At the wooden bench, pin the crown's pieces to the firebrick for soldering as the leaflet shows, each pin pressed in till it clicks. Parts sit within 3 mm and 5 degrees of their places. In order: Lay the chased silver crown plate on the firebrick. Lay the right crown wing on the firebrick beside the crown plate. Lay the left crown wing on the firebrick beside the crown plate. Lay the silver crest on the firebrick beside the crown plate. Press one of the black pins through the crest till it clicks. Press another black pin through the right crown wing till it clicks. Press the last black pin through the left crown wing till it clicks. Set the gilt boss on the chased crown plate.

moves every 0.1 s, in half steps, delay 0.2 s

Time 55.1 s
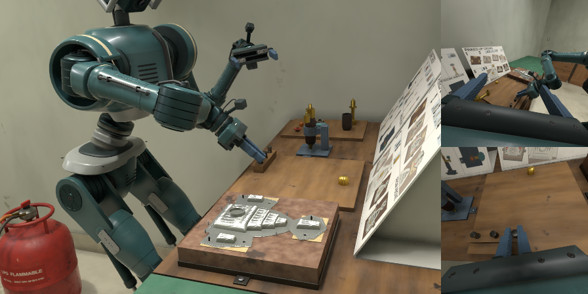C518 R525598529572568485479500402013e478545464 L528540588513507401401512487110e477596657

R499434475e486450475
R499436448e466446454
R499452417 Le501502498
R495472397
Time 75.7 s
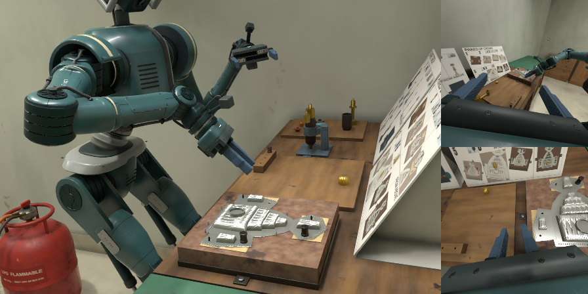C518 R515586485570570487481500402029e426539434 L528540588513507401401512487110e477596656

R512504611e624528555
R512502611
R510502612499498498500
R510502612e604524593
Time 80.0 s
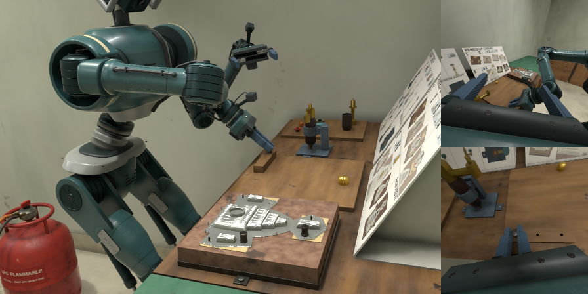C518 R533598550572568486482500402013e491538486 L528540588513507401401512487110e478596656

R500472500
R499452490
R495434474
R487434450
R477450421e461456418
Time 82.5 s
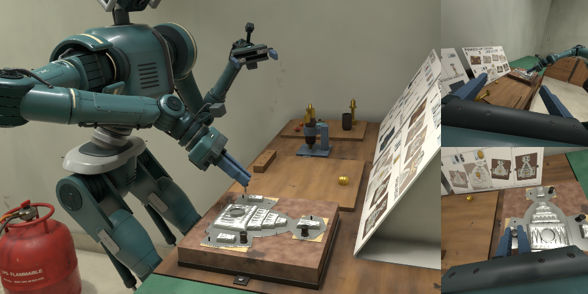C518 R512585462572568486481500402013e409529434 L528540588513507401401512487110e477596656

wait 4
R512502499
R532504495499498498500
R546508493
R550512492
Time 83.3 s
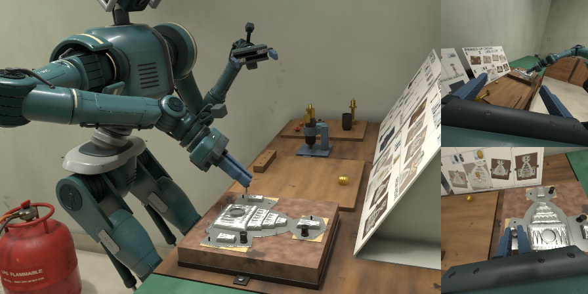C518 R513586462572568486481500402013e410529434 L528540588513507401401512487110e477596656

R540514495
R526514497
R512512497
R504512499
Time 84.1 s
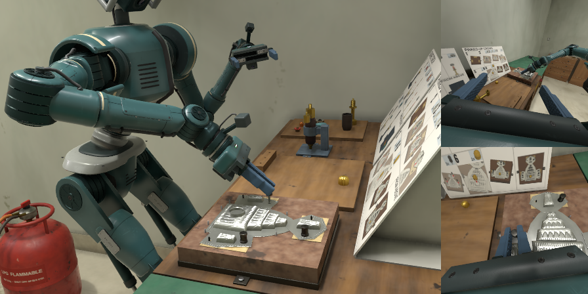C518 R524591460573567486482500402013e421530434 L528540588513507401401512487110e477596656

R500512500
hold
hold
hold
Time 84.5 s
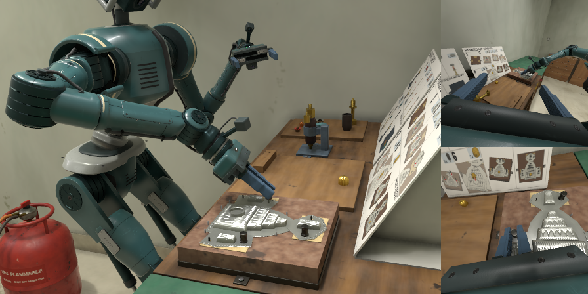C518 R523592460573567486482500402013e421531434 L528540588513506401401512487110e477596656

hold
R500510500
R500518500
R500524500
R500528500
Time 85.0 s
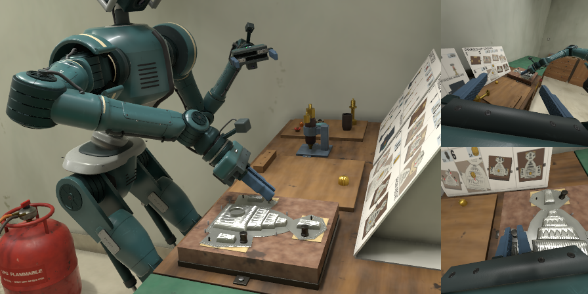C518 R524593460573567486482500402013e422531434 L528540588513506401401512487110e477596656

R498528501
R498518501
R498512501
R498504501
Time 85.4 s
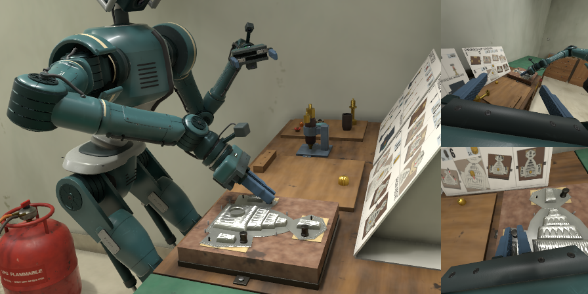C518 R524595460574566486482500402013e422532434 L528540588513506401402512487110e477596656

R500500500
R500498500
hold
hold
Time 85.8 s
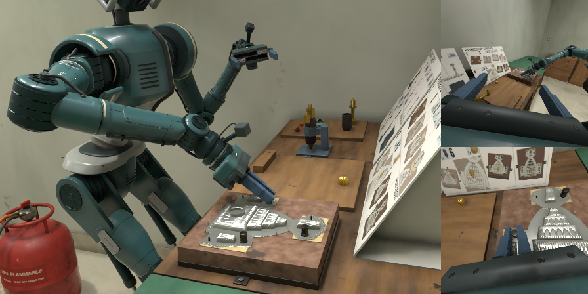C518 R524595460573567486482500402013e422532434 L528540588513507401401512487110e477596656

hold
R500498500500500500524
hold
hold
R498500501
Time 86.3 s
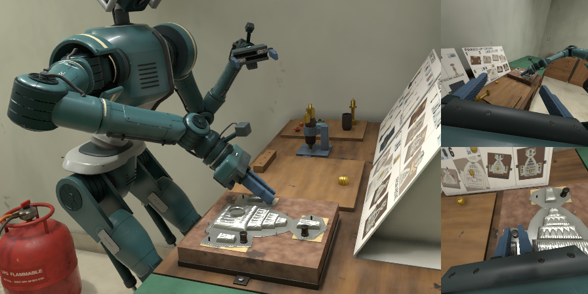C518 R524595460573567487482500402020e422532434 L528540588513507401401512487110e477596656

hold
R500500500
R500492500
R500476500
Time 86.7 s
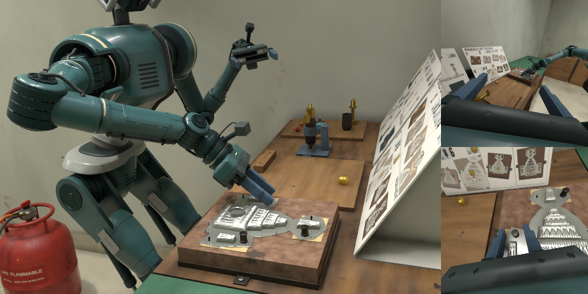C518 R523595460573567487482500402037e422532434 L528540588513507401401512487110e477596656

R509464510
R529462527499500498500
R548472549499500496500e565490508
R563488565499500496500e592492515
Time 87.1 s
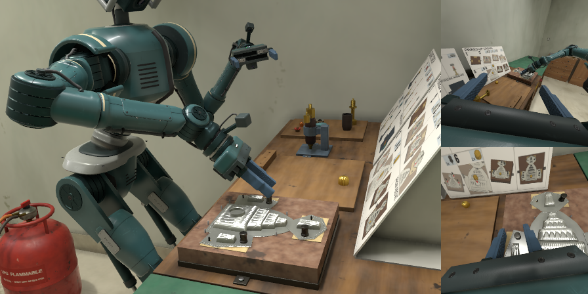C518 R525590461573567487482500402037e421531434 L528540588513507401401512487110e477596656

R569502574499500496500e602504522
R570510577500502494500e605512530
R570512575500502494500e600516537
R570510575498500494500e593514546
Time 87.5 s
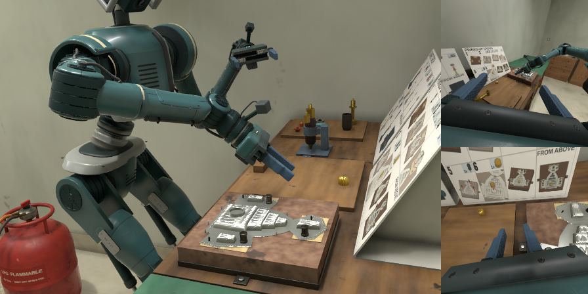C518 R538588475575565486482500402037e438529436 L528540588513507401401512487110e478596656

R569512572498500494500e590518551
R562514563e575520549
R557516554499500496500e561520545
R552518541499500496500e550520542
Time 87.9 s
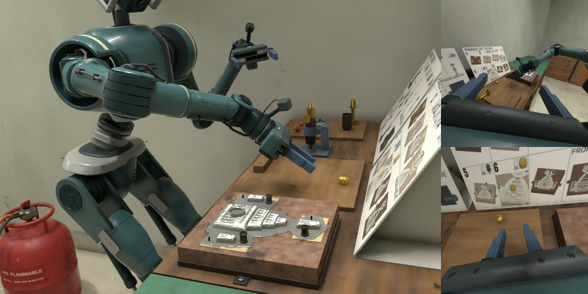C518 R553590490577562485481500402037e459533445 L528540588513507401401512487110e478596656

R539520526e534514530
R526518511
R513514502
hold
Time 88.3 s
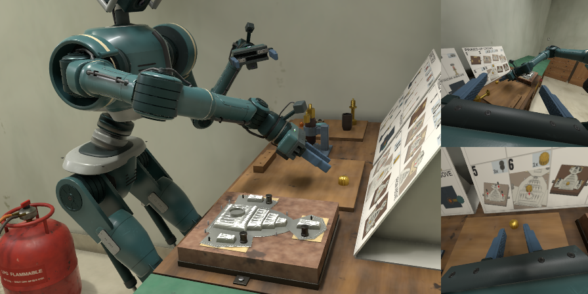C518 R562594498578560484481500402037e470537454 L528540588513507401401512487110e477596656

hold
hold
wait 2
R512508499
R524514495
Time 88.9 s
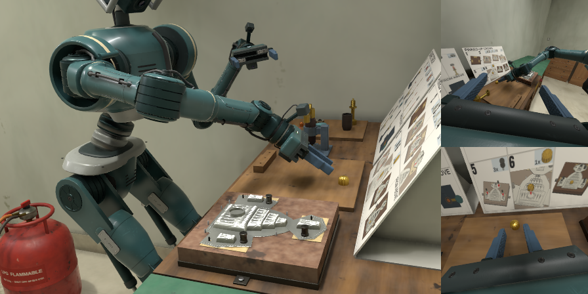C518 R563595498578560485481500402037e471538455 L528540588513507401401512487110e478597657

R534522494
R534522496
R530522495
R522516498
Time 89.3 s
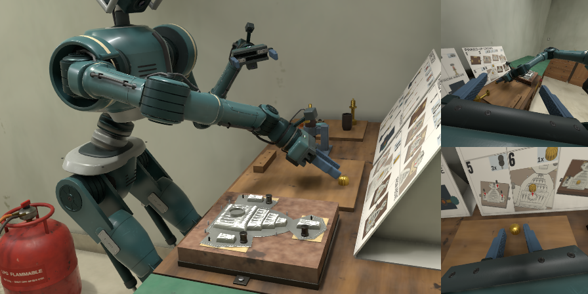C518 R569598497578560485481500402037e473539457 L528540588513507401401512487110e478597657

R512510499
R506504500
R502502499
hold
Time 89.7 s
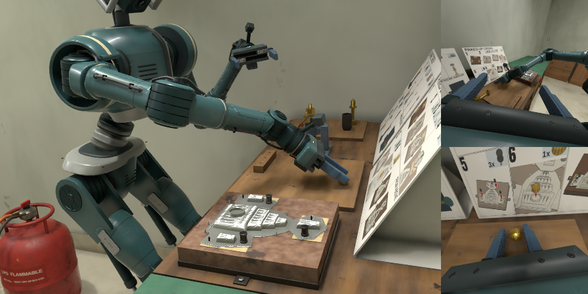C518 R573601496578560485481500402037e475542460 L528540588513507401401512487110e478597657

hold
R500500500500500500464
hold
hold
hold
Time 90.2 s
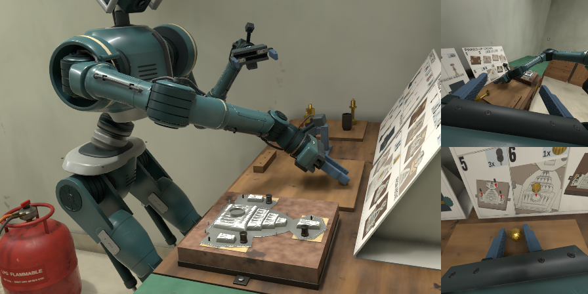C518 R573602496578560485481500402031e475542460 L528540588513507401401512487110e478597657

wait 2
R499498498
R498482499e499484496
R495464497e495472491
R480446487e483462476
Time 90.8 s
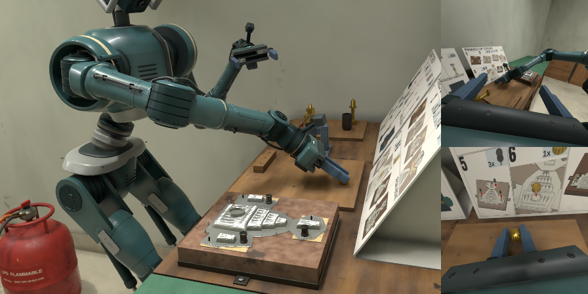C518 R573601496578560485481500402024e475542460 L528540588513507401401512487110e478597657

R459440472e460462455
R435450456502498499500e439468441
R418464447e422472433
R406482442500498500500e408482435
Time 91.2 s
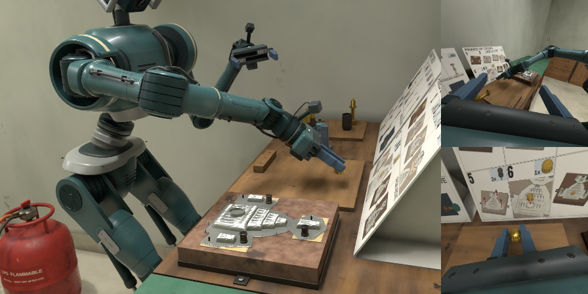C518 R568592493578560485481500402024e471535455 L528540588513506401401512487110e477596656

R404488441500498500500e401492439
R404490441500498500500e393490448
R404494441500498500500e387494454
R404494441500496500500e377494463
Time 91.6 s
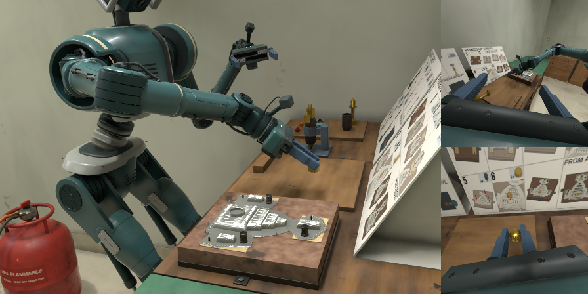C518 R550586482579560486482501402024e453531442 L528540588513506401401512487110e478596656

R403492439
R403492439500498500500
R405494440500498500500
R405494440
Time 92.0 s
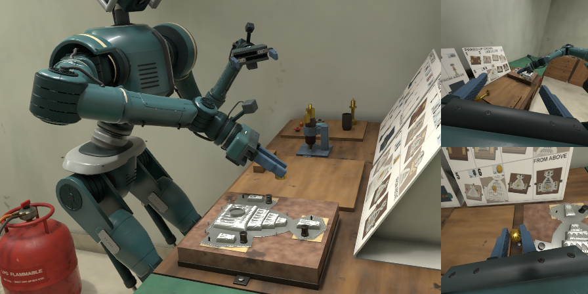C518 R529585470579560488484501401024e427530434 L528540588513506401401512487110e477596656

R406492442500498500500
R411494445500498500500
R422498446500498500500
R440506453500498500500e416516539
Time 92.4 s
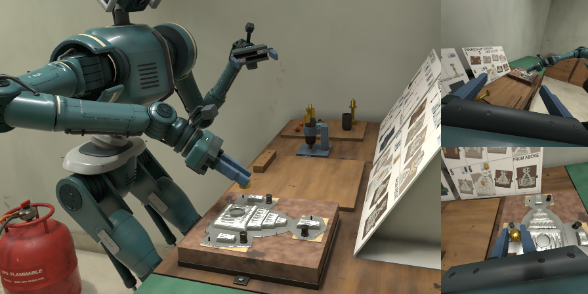C518 R509583457580559489486501401024e398532436 L528540588513506401401512487110e477596656

R459514460500498500500
R485516477
R504516491
R510512499
